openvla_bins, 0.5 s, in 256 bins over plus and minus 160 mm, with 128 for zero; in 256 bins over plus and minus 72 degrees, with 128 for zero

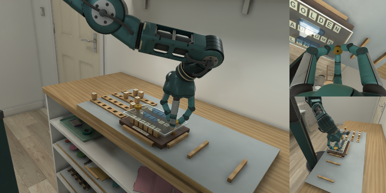R 94 75 658, -8 91 41, 68 35 -65, 21, tips 0 -19 152, 16 10 152, -16 10 152. Base. Camera 402, 6 -93 -37

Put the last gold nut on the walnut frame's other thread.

128 132 129 125 167 144 11 128 128 128 128 128 128 128 128 128 128 128 128
